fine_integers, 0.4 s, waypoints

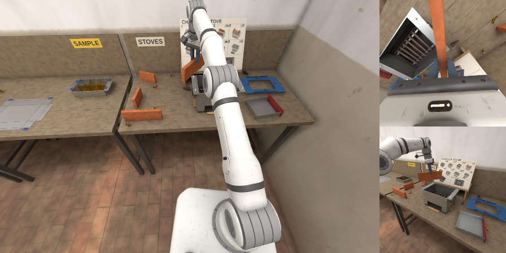R 778 207 284, 15 1 -99, 45 89 7, 20. Base. Camera -1 158 674, 62 6 -78, 10 -100 0
77826,20657,28446,7032,29114,608,1975,0,0,0

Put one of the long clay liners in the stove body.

79946,11512,28244,15348,25233,775,36,-3,0,4
